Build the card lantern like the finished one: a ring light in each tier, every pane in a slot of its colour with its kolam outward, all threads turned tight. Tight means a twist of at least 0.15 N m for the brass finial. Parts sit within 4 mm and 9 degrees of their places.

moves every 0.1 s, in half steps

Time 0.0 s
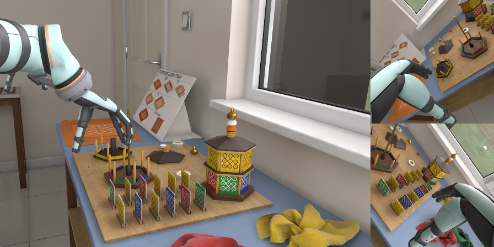C514 R462550402500600500580500560080t513490603i518589604m503590605e422498317 L389536482500600500420500440081t513510603i518411604m503410605e321519517

R497496499 L497498499
R497504499 L497504499e502492511
R498520501e504516502 L497518499e508482526
R498536501e507526503 L498536501e511482536
R498542501e508532502 L499544503e514486536
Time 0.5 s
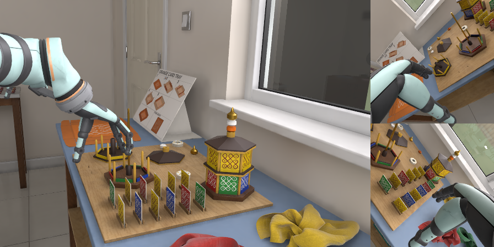C514 R462556402500600500580501560080t513490603i518589604m503590605e423501317 L389543482500600500420500440081t513510603i518411604m503410605e322516521

R498538501e508530502 L499538503e517486534
R497526499e509522499 L496526501e521480532
Le518466524
hold
hold
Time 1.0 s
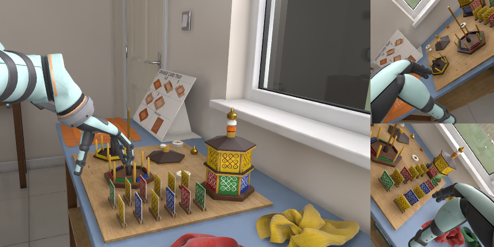C514 R462561402500600500580500560080t513490603i518589604m503590605e425505317 L389548482500600500420500440081t513510603i518411604m503410605e326510528

hold
hold
R498498501
B505497497
B514492491
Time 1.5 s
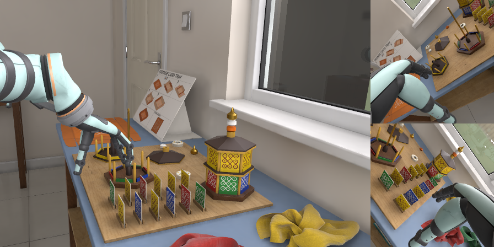C514 R462561402500600500580500560080t513490603i518589604m503590605e425505317 L390547482500600500420500440081t513510603i518411604m503410605e328511528

B526486484
B536479478
B544474473
B550471469
B553469468
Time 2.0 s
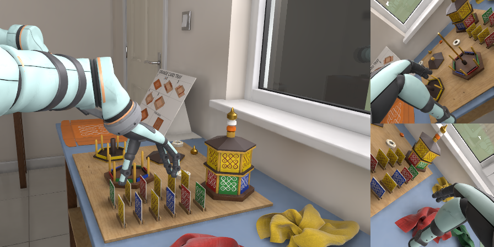C514 R489561391500600500586500552080t513490603i518589604m503590605e440506310 L425548477500600500414500448081t513510603i518411604m503410605e362511530

B552469468
B549472469
L492494498 B544475472
B536479478
B526485484
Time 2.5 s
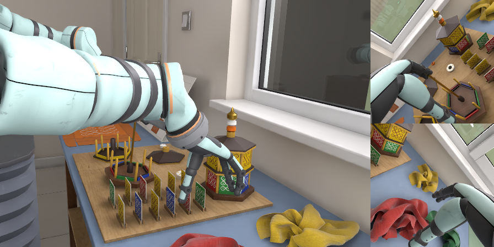C514 R514562376499600500590501543080t513490603i518589604m503590605e458505301 L459548469499600500410500457081t513510603i518411604m503411605e404510528

B514492491
hold
hold
hold
hold
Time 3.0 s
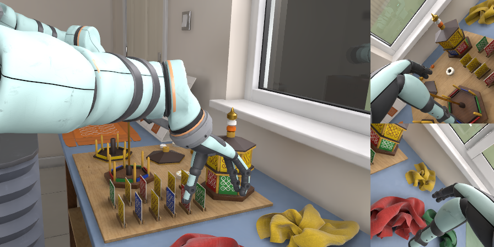C514 R514561375500600500591500542080t513490603i518589604m503590605e461505299 L460547468500600500409500458081t513510603i518411604m503411605e410510527

hold
hold
hold
hold
hold
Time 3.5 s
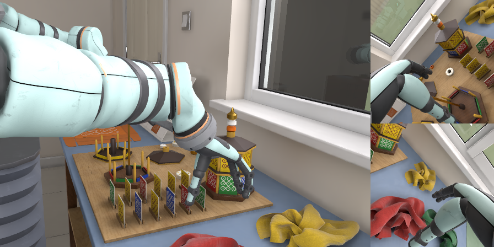C514 R515561375500600500591500542080t513490603i518589604m503590605e461505299 L462548468500600500409500458081t513510603i518411604m503411605e410510527

hold
R494488513t500505501i500495501m500495500 L497480507500504500500t500495501i500505501m500505500
R490478533t500510501i500490501m500489500 L497460517500508500500t500490501i500510501m500511500
R481472563t500508501i500494501m500488500 L492436543500514500500t500489501i500512501m500512500
R473472590t500505500i500496500m500495500 L488422570500520500500t500488500i500511500m500512500
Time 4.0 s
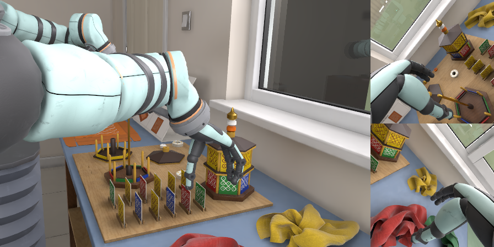C514 R513557384500600500591500542069t513498605i518581606m503579605e465508303 L461537474500600500406500466065t513500605i518423606m503422605e406505531

R464472610t500502500i500498500 L483430597500526500500t500489500i500511500m500512500
R461474619t500509501i500494501m500498500 L480450619500530500500t500489500i500511500m500512500e369484548
R463480622t500502500i500499500 L476474628499530498500t500488500i500511500m500512500
R465490621503498501500t500504500i500498500m500498500 L472496628500528500500t500489500i500512500m500512500
R464502620t500513500i500492500m500496500 L471514617502522499500t500490500i500506500m500505500
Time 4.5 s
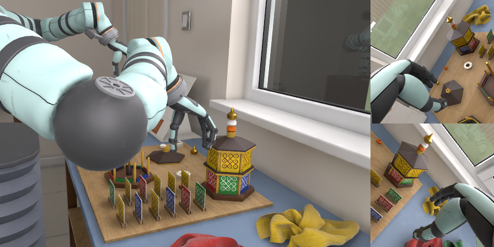C514 R504553417499600500591500542060t513504605i518576606m503577605e480521330 L456530507500600499400500491031t513483605i518440606m503440605e372498543

R464516617503498501500t500499500i500502500m500499500 L474524599502518499500t500497500i500505500m500505500
R466530613504498502500i500502499m500501500 L480528568502514499500t500497500m500502500
R468544607504498502500 L488528537502510499500t500496499i500505499m500503499
R471556602506496501500m500501500 L494518513t500498500i500501500m500501500e493516497
R478564601508494502500
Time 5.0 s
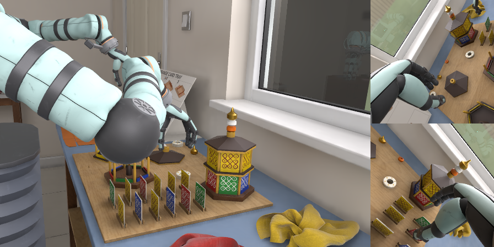C514 R496565449498600503589501545061t513503605i518577605m503577605e481531360 L452537521500600500400500500022t513478604i518444605m504443605e358498542

R488568599513492506500
R500568598516488506500 Li500499500
R515566596520484508500
R529564591523482513500
R533562576524480515500
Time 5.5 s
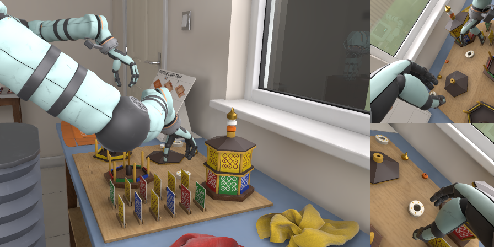C514 R498584477486598516582502557061t513503605i518577605m503577605e475534380 L452536521500600500400500500023t513479605i518443606m504443605e358498542

R532558556523482513500
R524544530518488510500
R514532510513492506500
R506518498
hold
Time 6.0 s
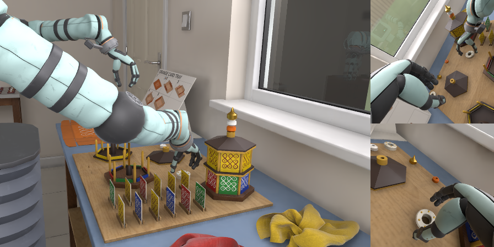C514 R502594484478594526577501564061t513503605i518577605m503577605e472533389 L452536521500600500400500500023t513479605i518443606m504443605e358498542

L499496498
hold
R501496497
hold
R499494496 L499496496
R500492493 L498494494
L498494494
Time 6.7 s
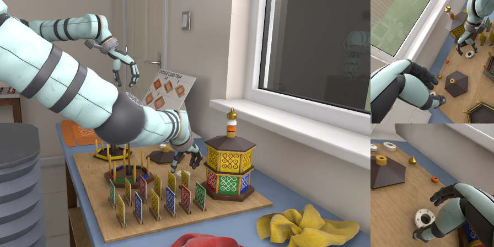C514 R502593483478594526577500564061t513503605i518577605m503577605e472534388 L452536521500600500400500500023t513479605i518443606m504443605e358498542

hold
hold
R499506498t500499500i500498501m500499500
R499514498t500503500i500494501m500495500
R499516498i500494500
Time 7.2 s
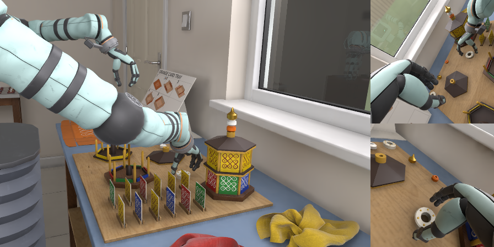C514 R502595483478594526577500564060t513503605i518575606m503575605e471534389 L452536521500600500400500500023t513479605i518443606m504443605e358498542

R501516497i500497500m500495500
R499508496502500499500t500503500i500497500m500495500
R498500497i500496500m500495500
Rt500503500m500495500
Rt500503500i500496500m500495500
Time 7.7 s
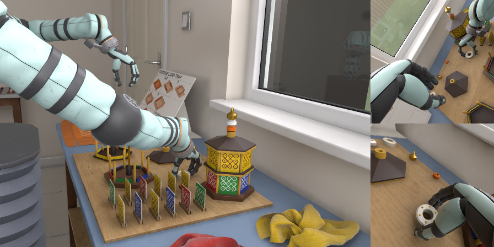C514 R503598483479594526577500564048t513507605i518568606m504567605e470535390 L452536521500600500400500500023t513479605i518443606m504443605e358498542

Rt500503500i500495500m500495500
Rt500503500i500495500m500495500
Rt500504500i500494500m500495500
Rt500499500i500494500m500499500
Rt500501500i500499500m500499500
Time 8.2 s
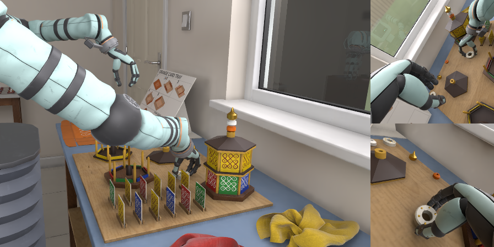C514 R503598483479594526577500564040t513509605i518562606m504562606e470535390 L452536521500600500400500500023t513479605i518443606m504443605e358498542

Rt500508499i500496499m500498499
Rt501515498i500493498m500496498
Rt501513499m500496499
Rt501513498i500491498m500494499
R498494497500498500500
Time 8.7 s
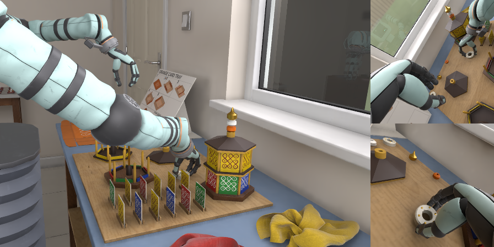C514 R503598483479594526577500564038t513511605i518561605m503561605e470535390 L452536521500600500400500500023t513479605i518443606m504443605e358498542

R496476498500494500500e514486496
R492450496500490500500t500514498
R482420490500478500500i499491498
R467396486501466502500t500515498i499490498
R455380482501462502500t501517498i499489498m500494498
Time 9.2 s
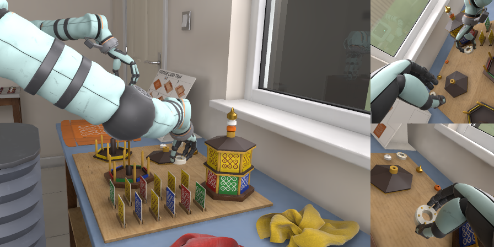C514 R498582482475594523565499576037t513511604i518561605m503561605e478529383 L452536521500600500400500500023t513479605i518443606m504443605e358498542

R450370482500464500500t501518497m500493498
R447368485498466501500
R442372488499468503500
R424386490499466503500e525440498
R404404489498464501500
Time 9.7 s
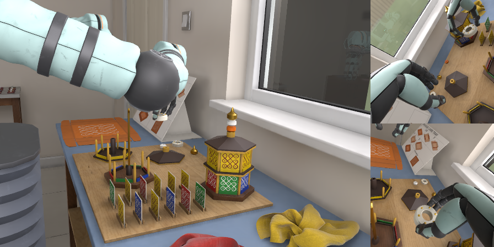C514 R482549479469594514539500592037t513511604i518561606m503560605e487514377 L452536521500600500400500500023t513479605i518443606m504443605e358498542

R400434489500462500500
R408462491501462502500
R437490496499470503500
R469508496499480503500
R487508499501490502500
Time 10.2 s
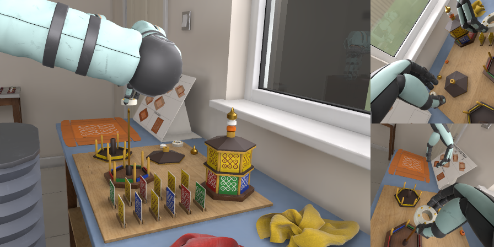C514 R463541477466594504512500599037t513511604i518561606m503560605e488511380 L452536521500600500400500500023t513479605i518443606m504443605e358498542

hold
hold
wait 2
R499498496
hold
R498498497
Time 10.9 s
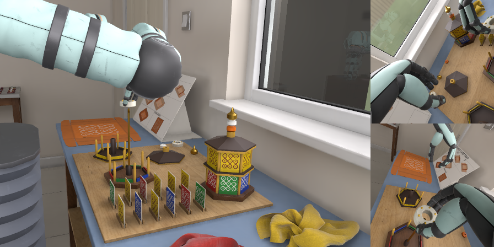C514 R462542477466594504510500600037t513511604i518561606m503560605e487511380 L452536521500600500400500500023t513479605i518443606m504443605e358498542

hold
R499498498
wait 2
R501502497504502499500
R502512499510502501500t500517497i499488497m501493498
R502526499508502502500
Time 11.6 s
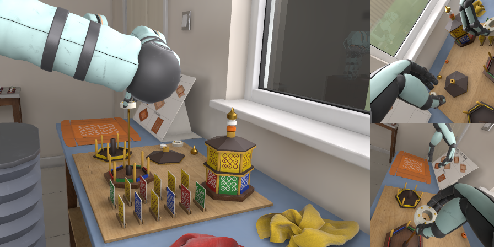C514 R462544478466594507510496599037t513511604i518561606m503560605e487514379 L452536521500600500400500500023t513479605i518443606m504443605e358498542

R499542498
R499568498502500499500
R499588498
R498598497
R499602496
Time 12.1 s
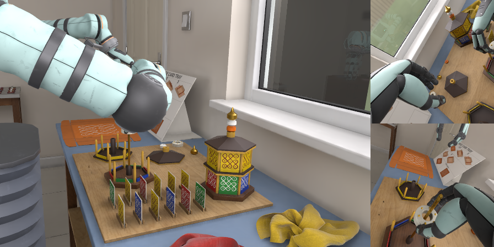C514 R463564478466593509511495599037t513511604i517560605m503560605e481526377 L452536521500600500400500500023t513479605i518443606m504443605e358498542

R499600496
R498594497
R499574498
R499552498
R499536498
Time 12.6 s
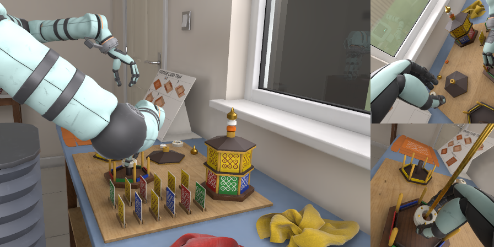C514 R463588478465593509511495599037t513511604i517560605m503560605e473537378 L452536521500600500400500500023t513479605i518443606m504443605e358498542

R499528496
R499524496
R499520498
R499510498
hold
